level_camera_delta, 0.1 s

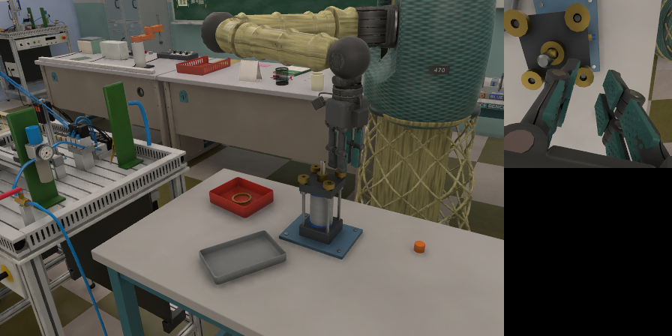R 193 407 886, 0 100 0, 83 0 57, 30. Base. Camera 607, -2 43 90, 100 5 0

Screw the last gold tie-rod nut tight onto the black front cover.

R499500500500449500500 B500500500
